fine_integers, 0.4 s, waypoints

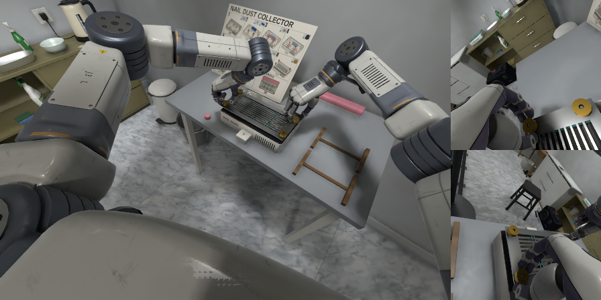R 623 -24 92, -1 2 -100, -59 81 2, 22, tips 15 27 125, 23 64 126, 6 63 125, -10 40 66, -21 39 60. L 608 235 92, 0 0 -100, -7 -100 0, 22, tips 14 -27 124, 24 -63 125, 6 -64 125, -10 -40 66, -21 -39 59. Base. Head 23 54. Camera 117 29 520, 54 23 -81, 39 -92 0
62281,-2449,9235,-9705,29871,318,2199,1524,2651,12452,2346,6365,12554,596,6335,12483,-990,4016,6586,-2103,3879,5986,60805,23456,9212,31393,-1073,68,2207,1401,-2685,12409,2368,-6340,12515,607,-6445,12540,-969,-3976,6574,-2100,-3886,5935,0,0,0,3984,9486

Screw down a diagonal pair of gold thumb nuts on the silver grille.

62189,-2514,9318,-1070,31409,329,402,1544,3709,12231,2347,5884,12416,647,5827,12369,-990,4016,6286,-2107,3879,5667,60686,23444,9428,29915,-9919,118,277,1657,-4150,12015,2268,-5787,12315,606,-5741,12214,-969,-3976,6274,-2100,-3886,5635,3,8,3,3976,9487
